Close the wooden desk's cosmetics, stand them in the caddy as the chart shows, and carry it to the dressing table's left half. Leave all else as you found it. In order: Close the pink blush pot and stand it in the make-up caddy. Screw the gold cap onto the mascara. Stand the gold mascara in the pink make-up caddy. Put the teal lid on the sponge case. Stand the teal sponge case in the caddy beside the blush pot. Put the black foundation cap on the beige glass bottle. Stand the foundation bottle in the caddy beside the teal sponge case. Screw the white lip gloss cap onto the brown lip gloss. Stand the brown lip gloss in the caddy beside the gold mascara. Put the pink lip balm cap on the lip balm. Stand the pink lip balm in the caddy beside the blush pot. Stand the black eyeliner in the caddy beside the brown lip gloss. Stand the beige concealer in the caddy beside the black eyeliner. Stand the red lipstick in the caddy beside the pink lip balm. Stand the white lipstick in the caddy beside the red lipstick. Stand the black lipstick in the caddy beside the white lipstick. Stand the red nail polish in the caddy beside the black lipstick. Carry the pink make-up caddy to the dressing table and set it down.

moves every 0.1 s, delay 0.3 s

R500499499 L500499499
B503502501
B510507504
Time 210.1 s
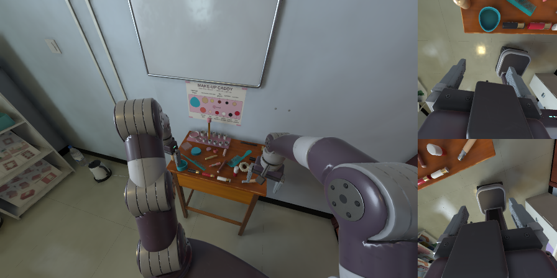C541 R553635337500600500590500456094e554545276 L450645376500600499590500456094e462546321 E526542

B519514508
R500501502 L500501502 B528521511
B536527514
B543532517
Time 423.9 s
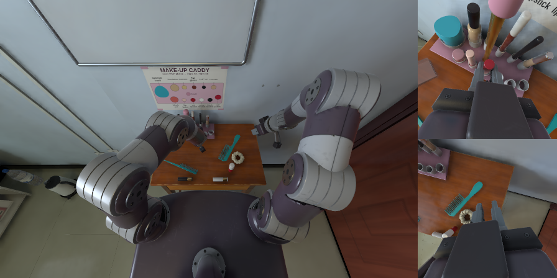C557 R559658368480589541590500543020e560548309 L472679382475570567593500536018e473579310 E500557

L499508499
L499505499500500500510
L499502499500500500508
hold
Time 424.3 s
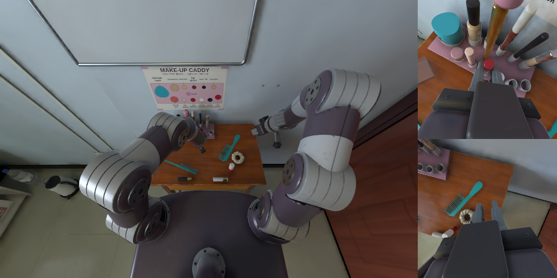C557 R559658368480589541590500543020e560548309 L472682382474570567593500536018e473581311 E500557

hold
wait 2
R483505485501494492504 L502487491
R468510470501487483509 L501475485
R462510462499484480500 L488467489497500499500
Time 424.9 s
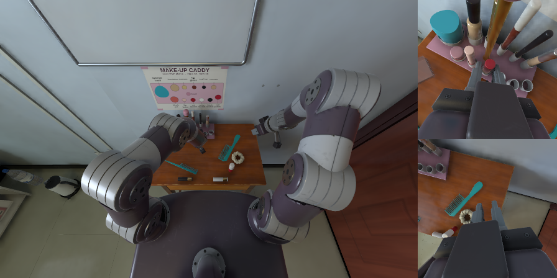C557 R559658368480589541590500543020e560548309 L472682382474570566593500536026e473582311 E500557

R461510461496484479504 L473466497494499499500
R462510463493483479500 L462469502492499500500
R463510464490483479505 L456474502491499499500
R464510464488482478500 L452480498490499498500
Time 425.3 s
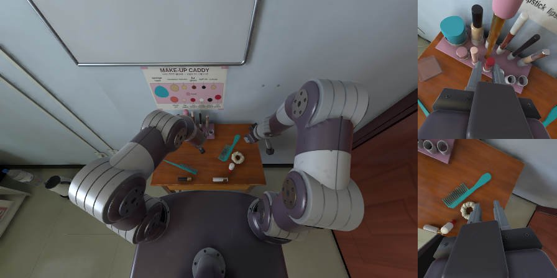C557 R548661358492592539581483556029e550548301 L471674378475571565594500535026e471573307 E500557

R464511463487482478504 L450486492491499498500
R465513463485482478500 L450491486492499497500
R466516464482482478500 L451493480492500496500
R467521465481482479500 L454491476493500496500
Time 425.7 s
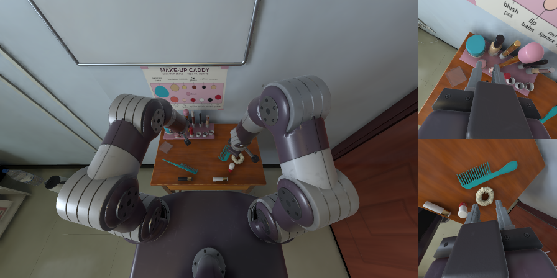C557 R532665343515595528555468577038e532546302 L453663378476580555593503536026e460560307 E500557

R468525466480483480500 L459490474494500496500
R469528467480484481500 L475493482496500497500
R472528470481486484500
R484519482487492491500
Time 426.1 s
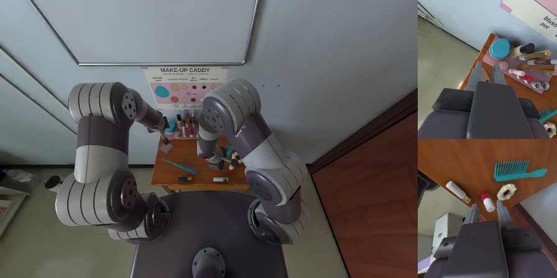C557 R516674325545589511518479596042e501558305 L431658369482588545593501536026e446549304 E500557

hold
hold
hold
hold
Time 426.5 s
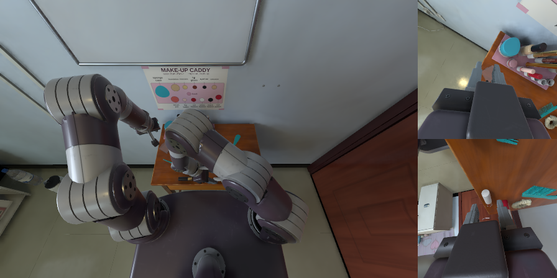C557 R507683315561579501499500600042e489571303 L427658366484589543594499535026e445548304 E500557

hold
hold
hold
hold
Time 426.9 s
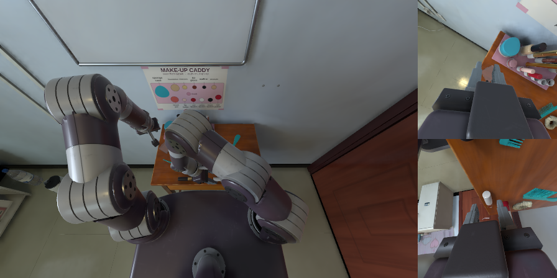C557 R506683315561580501499500600042e489571303 L427658366484589543593500536026e445548304 E500557

hold
R501500499
R502500499 L502498499
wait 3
R505505500500500499500
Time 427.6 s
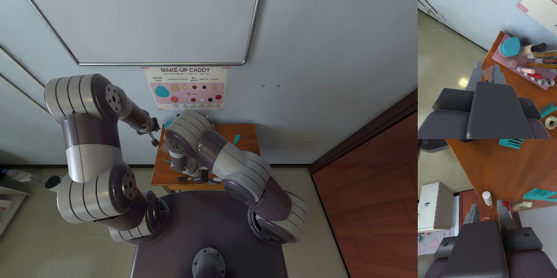C557 R507683315560580500499500600042e489571303 L427657366484589543593500536026e445548304 E500557

R510511501500499498500
R512512500
R511511499
R508509499 L501499499
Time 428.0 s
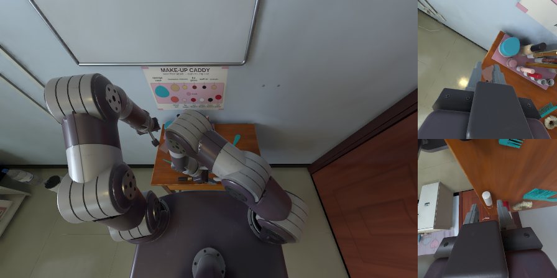C557 R508685316561579500499500600042e488574305 L427657366484589543593500536026e445548304 E500557

R506506499
R504503499
R503502499
R503502499
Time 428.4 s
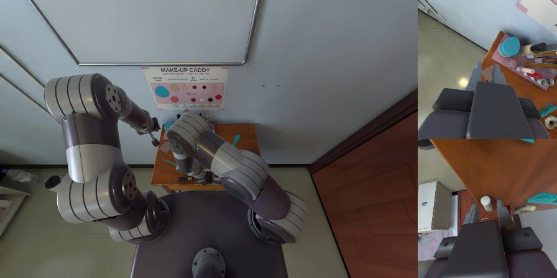C557 R512689316562578501499500600042e488577306 L427657366484589543593500536026e445548304 E500557

R503502499
R503502499500500500460
R503502499500500500460
R503502499500500500461
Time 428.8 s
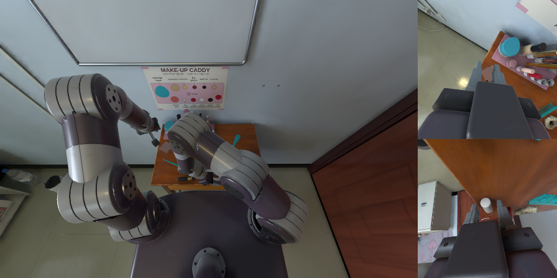C557 R513690316562579501499500600042e488578307 L427657366484589543593500536026e445548304 E500557

hold
hold
hold
hold
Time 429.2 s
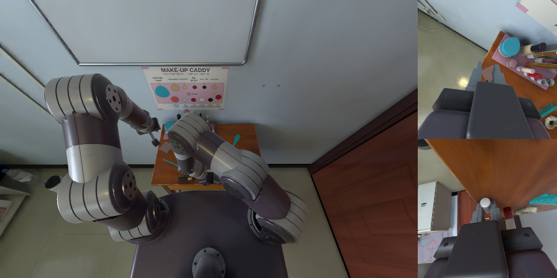C557 R513690316562579501499500600018e488578307 L427657366484589543593500536026e445548304 E500557

hold
R502489501500500501500
R501477504501500503500
R495478513505501510500
R490487522508502516500
R488493529510503521500
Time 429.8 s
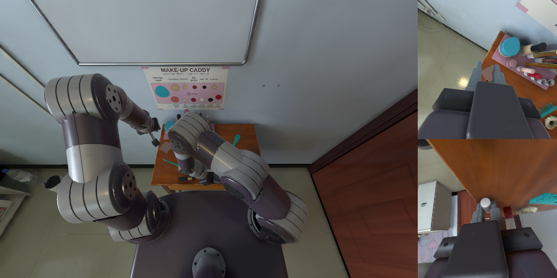C557 R513687316561579501499499600018e491572306 L427657366484589543593500536026e445548304 E500557

R486495533511503524500
R485495534510502526500
R484495534509502526500
R483494534508502526500
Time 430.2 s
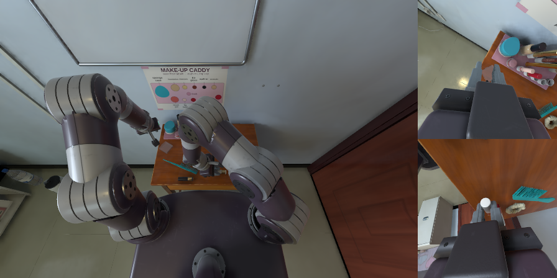C557 R509682325543590508503490599018e498564308 L427657366484589543593500536026e445548304 E500557

R483493535507502527500
R483492536506501527500
R484491536505501527500
R483490538504500527500
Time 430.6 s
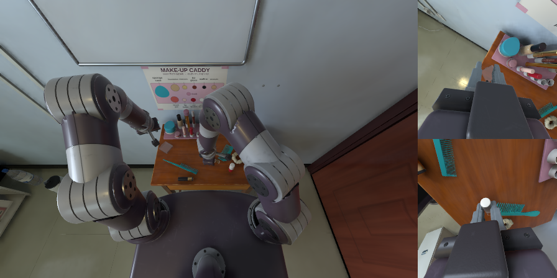C557 R501680342502598521514479597018e516559311 L427657366484589543593500536026e445548304 E500557

R482489540502498527500
R482488542501497527500
R482487543499497527500
R482486545497495527500
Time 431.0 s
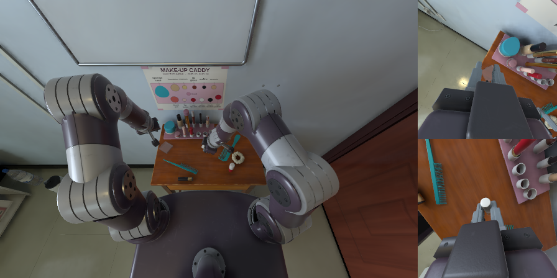C557 R493677358464589526522481596018e528565315 L427657366484589543593500536026e444548304 E500557

R483488542495493525500
R489498530496495517500
R494507517497497510500
R497506507
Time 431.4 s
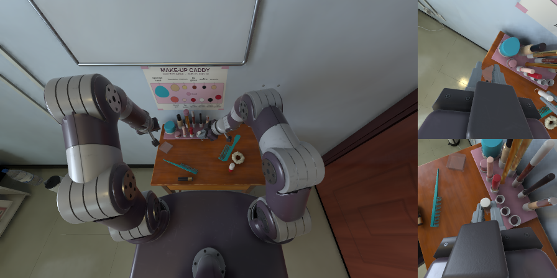C557 R486672375434573521521492597018e533572326 L427657366484589543593500536026e445548304 E500557

hold
hold
hold
hold
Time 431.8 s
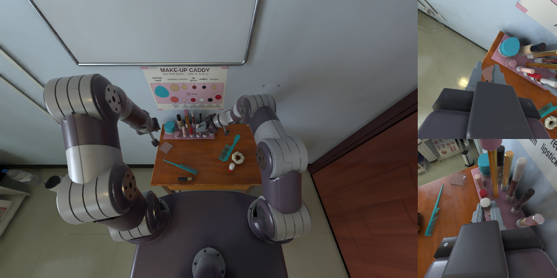C557 R483673383422561512516501599018e536584334 L427657366484589543593500536026e445548303 E500557

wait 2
R501500500
R502502500
R502504500
R501505499
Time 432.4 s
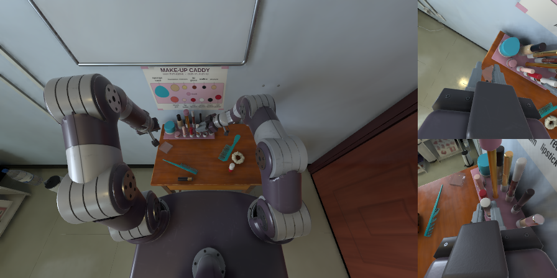C557 R483673384422561513516500599018e536584334 L427657366484589543593500536026e445548303 E500557

R501504499
R500504499
hold
hold
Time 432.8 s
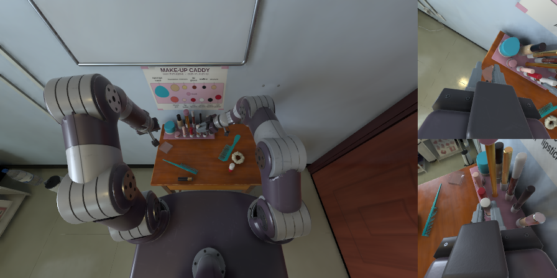C557 R483675384422561513516500599018e536586335 L427657366484589543593500536026e445548303 E500557

hold
R501505499
R501510499
R500509499
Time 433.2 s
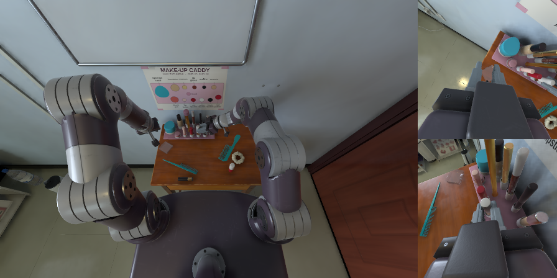C557 R483676384422561513516500599018e536586335 L427657366484589543593500536026e445548303 E500557

R500504499500500500510
R501501499500500500509
hold
hold
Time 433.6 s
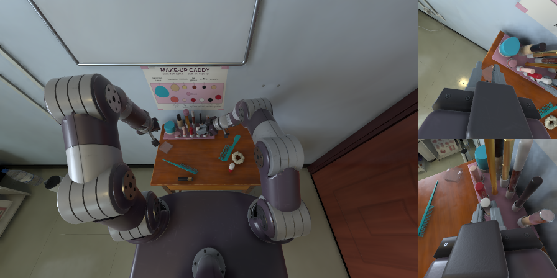C557 R483680384422561513516500599018e536589335 L427657366484589543593500536026e445548303 E500557

R500499499
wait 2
R511487497 L510508483495493490504
R523477495500501500500 L519518467490486481507
R536478492499503497500 L522521461488483477500
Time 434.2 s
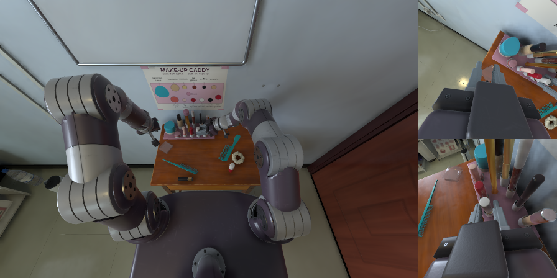C557 R483680384422561513516500599027e536590336 L427657366484589543593500536026e445548303 E500557

R546483489498505494500 L522520461488482477503
R551486487497507493500 L522520461487481477500
R553487486497507492500 L522519462486481478503
R553487486497507492500 L521518463485481478500
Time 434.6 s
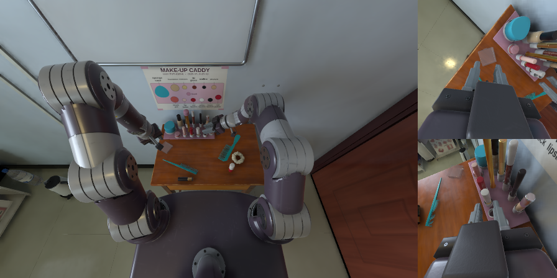C557 R495673382424564515520501598027e541582333 L435664353502596528582482555036e442545308 E500557

R553487486497507492500 L520517464485481478503
R553487486497508492500 L520517464485481479500
R554487486497508492500 L520516465484481479500
R554487486496507492500 L520515467483481479500
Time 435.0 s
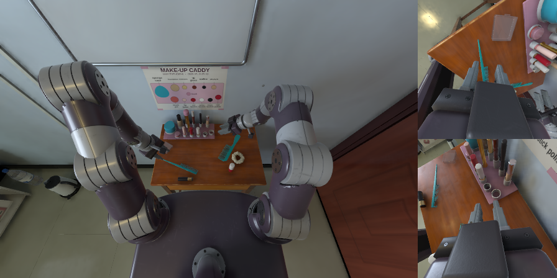C557 R521666376435573521532501595027e554567325 L445673336532594511550474583042e432551316 E500557

R554487486496507492500 L520514468483481480500
R553487486497507492500 L519514468483482481500
R550488487497507492500 L518512470484483482500
R531492491498505495500 L511507482490490488500
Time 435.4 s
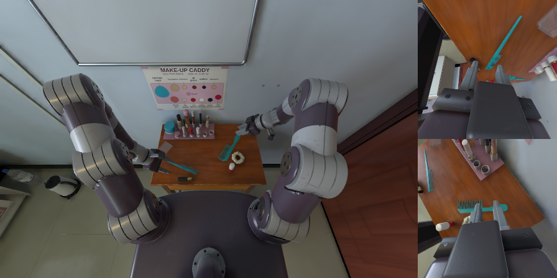C557 R544661370446581525543501590027e563558317 L454680322558582502516486598042e420563321 E500557

R511497496 L503502494497497496500
hold
R501500500 L500499499
hold
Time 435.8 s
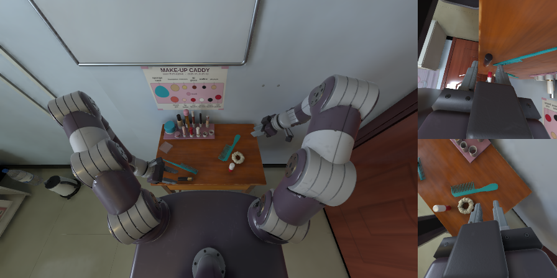C557 R558657367454585527549500587027e568554313 L459683314571570501498500600042e411575323 E500557

hold
hold
hold
hold
L499500500
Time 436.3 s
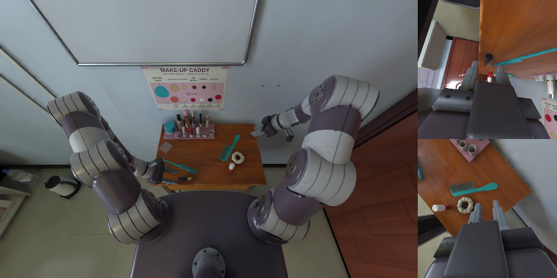C557 R558658367454585526549500587027e568554313 L459683314571570501499500600042e411574322 E500557

hold
L500500499
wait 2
L506505500
L512510500
L514511500
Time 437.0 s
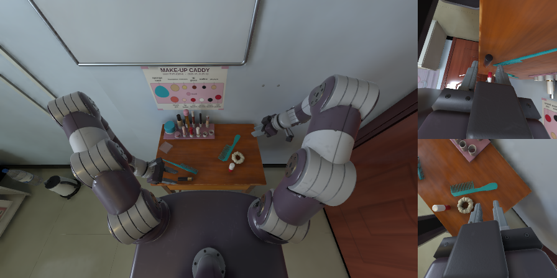C557 R558658367454585526549500587027e568554313 L459684314571570501499500600042e411575322 E500557

L512510500
L508508499
L505505499
L505504499
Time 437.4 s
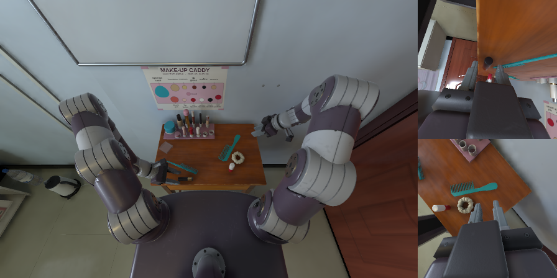C557 R558658367454585526549500587027e568554313 L464688314571570501499500600042e414580327 E500557

L504503499
L502502500
hold
L501501499500500500460
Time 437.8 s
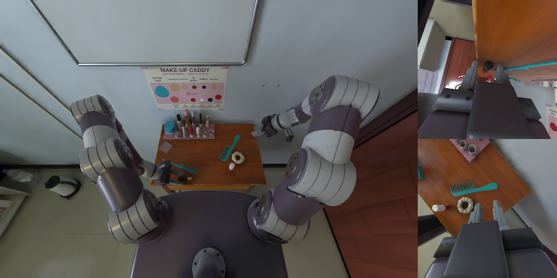C557 R558657367454585526549500587027e568554313 L466690314571570501499500600042e416583329 E500557

L501501499501500501460
L501501500501500501475
hold
L501501500500500500500
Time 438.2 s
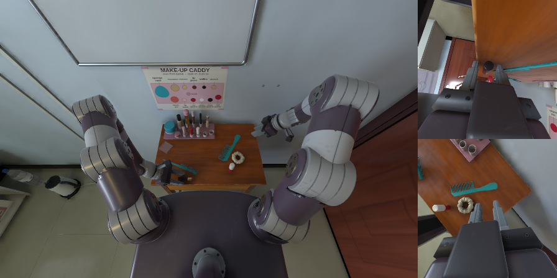C557 R558658367454585526549500587027e568554313 L466690314571570500499501600018e416583329 E500557

hold
hold
hold
L501488499500501500500
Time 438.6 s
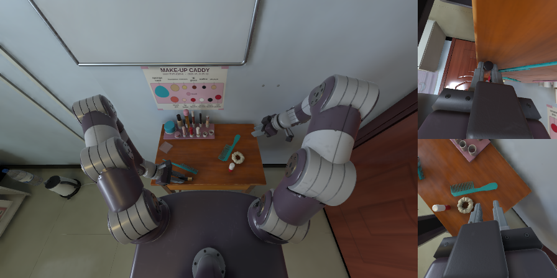C557 R558658367454585526549500587027e568554313 L467690314571571501499500600018e416583329 E500557

L500476496499503501500
L500477487495509502500
L499484478491515503500
L496490475490519506500
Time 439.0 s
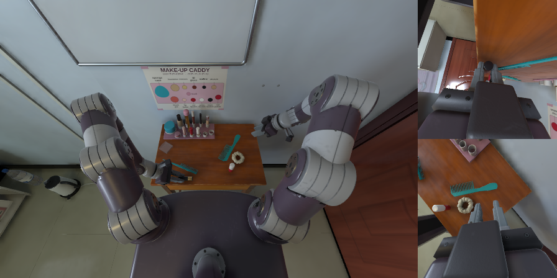C557 R558658367454585526549500587027e568554312 L467687314570571500500500600018e417580328 E500557

L492493474490521508500
L486493479491522511500
L481492485493522513500
L477492493497522515500
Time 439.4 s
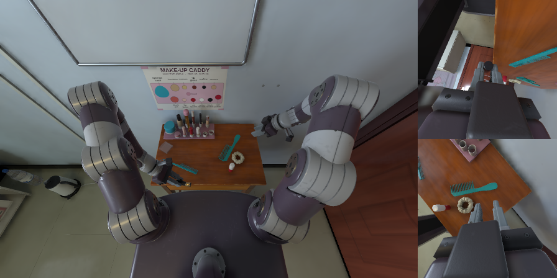C557 R558658367454585526549500587027e568554313 L465681304560575472526515595018e426569328 E500557

L475492501500521517500
L475492512504520517500
L478491521508520516500
L488491533514518512500
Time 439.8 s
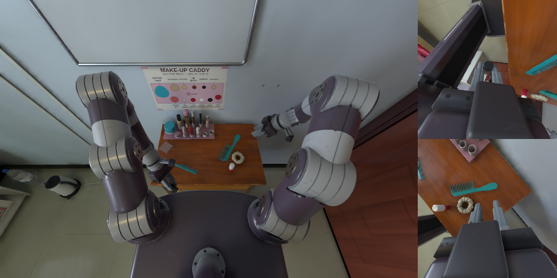C557 R558658367454585526549500587027e568554313 L455677301531583453549528582018e437560327 E500557

L499492543518515508500
L508492550521514504500
L515492553522513501500
L520492552522512499500
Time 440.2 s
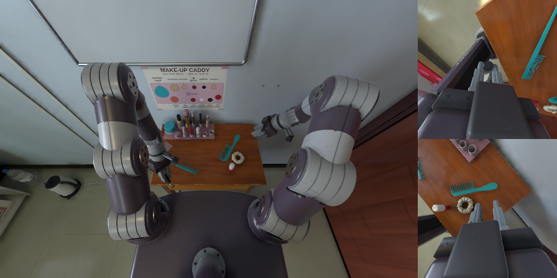C557 R558658367454585526549500587027e568554313 L450674312506592462563526573018e446553323 E500557

L524492551522512498500
L526492550522512497500
L529492549522512497500
L532493546522512497500
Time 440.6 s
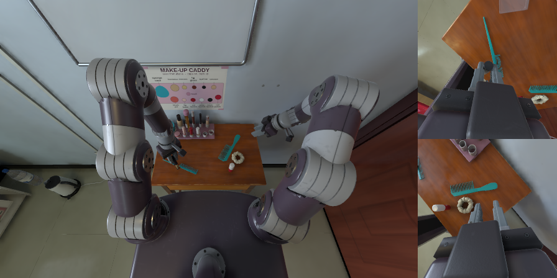C557 R558658367454585526549500587027e568554313 L458671337500600496578503563018e456547317 E500557

L536493543522512497500
L538493541522512498500
L539493541522512500500
L535495539522513505500
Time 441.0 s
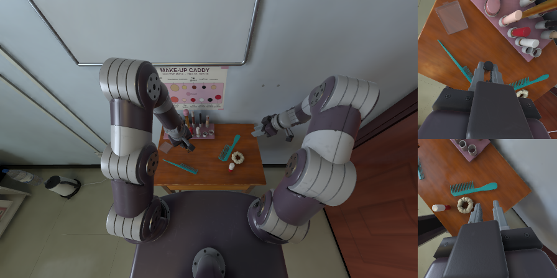C557 R558658367454585526549500587027e568554313 L471668358505596527588482545018e463548316 E500557

L530497536522512511500
L524501529521510518500
L519504521518508521500
L511510512512505516500
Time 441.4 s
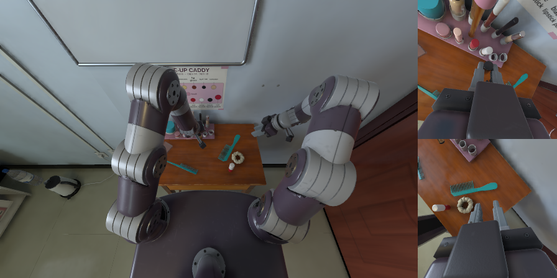C557 R558658367454585526549500587027e567554312 L485667374508585552594477524018e471552318 E500557

L505514505507502510500
L500511501
hold
hold
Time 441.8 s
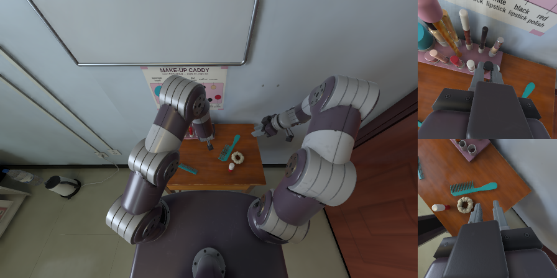C557 R557658367454585526549500587027e567554312 L493671382493571570599499511018e485563322 E500557

L499499499
hold
hold
hold
hold
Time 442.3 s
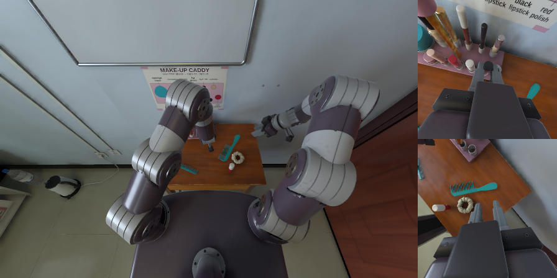C557 R558658367454585526549500587027e567554312 L493672382492571570599500511018e486565322 E500557

hold
L498498500
hold
L499499499
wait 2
L499501499501500500500
L498502499
L498504499
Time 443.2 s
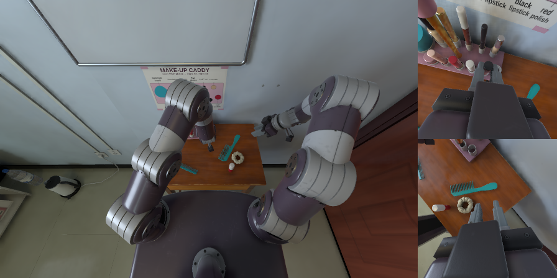C557 R558658367454585526549500587027e567554312 L492672382492571570599500511018e486565322 E500557

L499506499
L499506499
L499505499
L499503499
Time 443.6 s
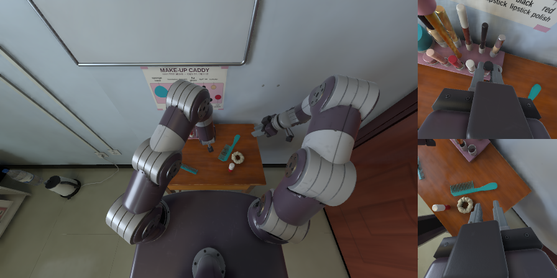C557 R558658367454585526549500587027e567554312 L492673382492570571599500511018e487567323 E500557

hold
hold
hold
L499505499
